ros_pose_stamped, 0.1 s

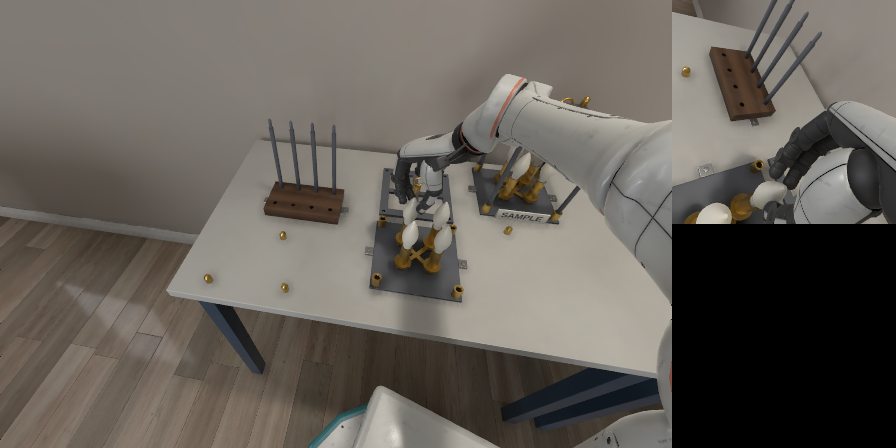R 533 252 994, -4 -7 -100, 54 84 -8, 25, tips 21 43 176, 34 90 178, 9 89 178, -14 57 94, -31 55 84. Base. Head 27 49. Camera 10 192 1487, 58 29 -76, 45 -89 0
pose: {position: {x: 0.5328, y: 0.2516, z: 0.9939}, orientation: {x: -0.280, y: -0.959, z: 0.040, w: 0.011}}
gripper: {position: 0.0252}
thumb: {thumb_x: 0.0210, thumb_y: 0.0433, thumb_z: 0.1762}
index: {index_x: 0.0337, index_y: 0.0902, index_z: 0.1780}
middle: {middle_x: 0.0086, middle_y: 0.0894, middle_z: 0.1782}
ring: {ring_x: -0.0141, ring_y: 0.0571, ring_z: 0.0940}
little: {little_x: -0.0308, little_y: 0.0554, little_z: 0.0842}
base: {forward: 0.0000, left: 0.0000, turn_left: 0.000}
head: {pan: 0.464, tilt: 0.861}

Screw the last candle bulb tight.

pose: {position: {x: 0.5326, y: 0.2520, z: 0.9920}, orientation: {x: -0.280, y: -0.959, z: 0.040, w: 0.011}}
gripper: {position: 0.0169}
thumb: {thumb_x: 0.0210, thumb_y: 0.0468, thumb_z: 0.1762}
index: {index_x: 0.0337, index_y: 0.0860, index_z: 0.1779}
middle: {middle_x: 0.0094, middle_y: 0.0844, middle_z: 0.1773}
little: {little_x: -0.0305, little_y: 0.0554, little_z: 0.0843}
